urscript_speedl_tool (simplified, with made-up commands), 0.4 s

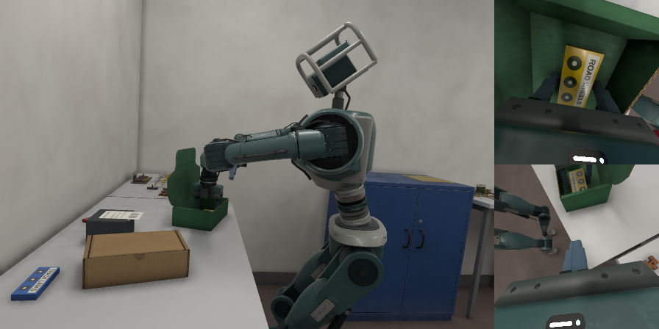R -54 245 1452, -12 77 -63, -98 0 18, 0. L -133 362 1209, 0 100 2, 98 1 -19, 66. Base. Camera 379, 1 12 99, 100 -8 0

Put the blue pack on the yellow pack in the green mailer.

right: speedl(in_tool([0.000, 0.000, 0.000, 0.00, 0.00, 0.00]), a=5)
right: rq_move(254)
left: speedl(in_tool([0.002, 0.000, -0.078, 0.00, 0.00, 0.00]), a=5)
left: rq_move(102)
set_base([0.000, 0.000, 0.000])
